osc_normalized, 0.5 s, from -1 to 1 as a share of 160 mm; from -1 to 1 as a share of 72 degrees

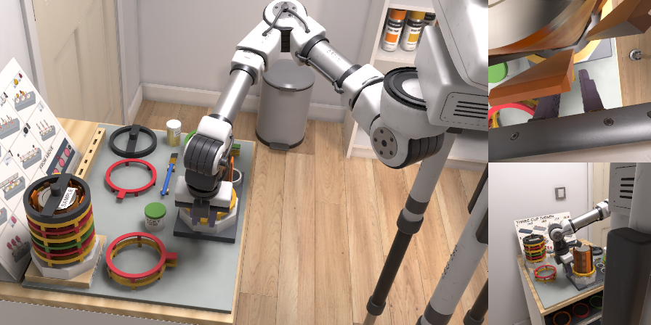R 606 9 91, 0 -21 -98, -100 1 0, 26. Base. Camera 512 894 1005, 2 -77 -64, -99 -9 8

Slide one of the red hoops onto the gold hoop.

[0.341, -0.135, 0.328, -0.017, -0.001, -0.016, 0.47, 0.000, 0.000, 0.000]
